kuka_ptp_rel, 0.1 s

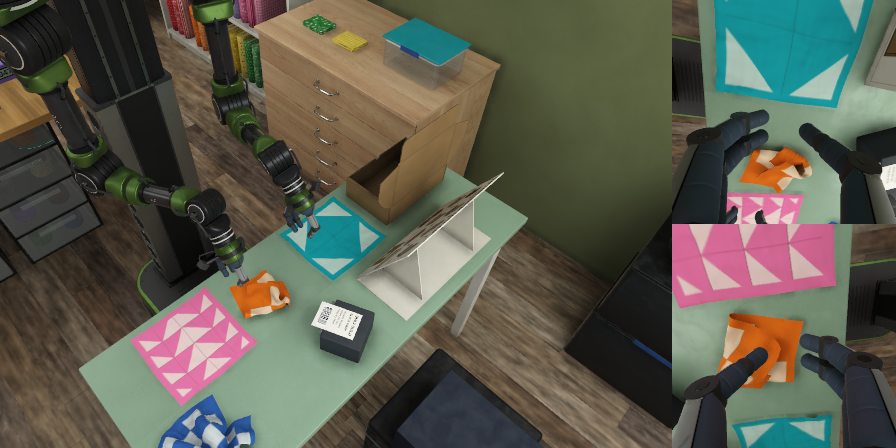R joints -21 -3 104 -16 -64 -155, 487 -96 91, 0 -1 -100, -100 4 0, 33, tips 0 -26 145, 12 25 147, -12 25 146. L joints -16 -3 109 -17 -64 -158, 518 131 130, 9 1 -100, 99 9 9, 31, tips 0 25 146, 12 -24 147, -12 -23 147. Torso joints 723. Base. Camera 1191 -434 1204, -45 46 -77, 70 71 2

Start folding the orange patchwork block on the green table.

R: PTP_REL {A1 -0.75, A2 -0.24, A3 -1.43, A4 -2.12, A5 0.45, A6 3.88}
R: GRIP(32.0)
R: SET_index({index_x 0.0, index_y -1.1, index_z 0.0})
L: GRIP(31.3)
